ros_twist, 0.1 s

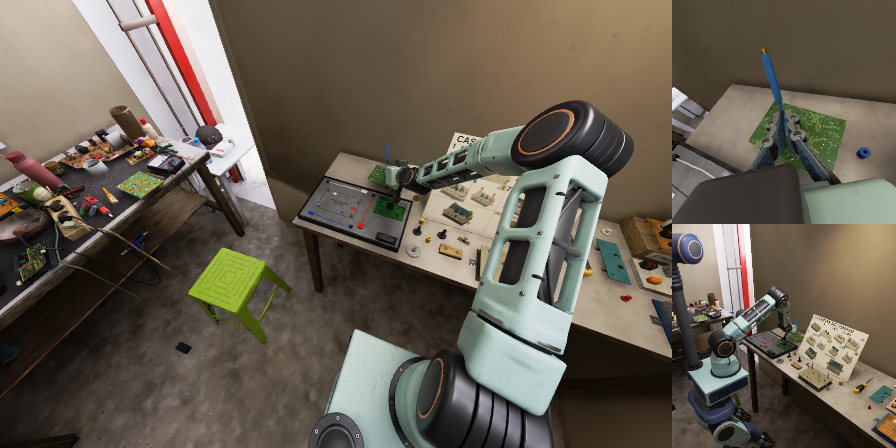R 732 234 866, 74 40 -54, 48 -88 0, 3. Base. Camera -12 162 1462, 56 22 -80, 37 -93 0

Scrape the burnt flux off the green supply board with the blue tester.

twist: {linear: {x: -0.054, y: -0.028, z: 0.030}, angular: {x: 0.00, y: 0.00, z: 0.00}}
gripper: {position: 0.000}
cmd_vel: {linear: {x: 0.000, y: 0.000}, angular: {z: 0.00}}
